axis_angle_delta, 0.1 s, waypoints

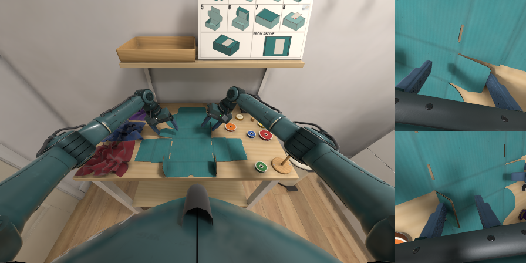R 598 -58 63, 1 49 -87, -2 87 49, 51. L 595 156 38, 1 -30 -95, -1 95 -30, 96. Base. Head 0 46. Camera 110 0 528, 70 0 -72, 0 -100 0

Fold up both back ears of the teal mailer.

right position: -0.1 2.5 -1.1; rotation: 0.68 0.19 0.71 0.3; gripper: 5.1
left position: 0.0 0.0 -0.1; rotation: 0.98 0.04 -0.19 0.2; gripper: 9.5
base: 0.0 0.0 0.0
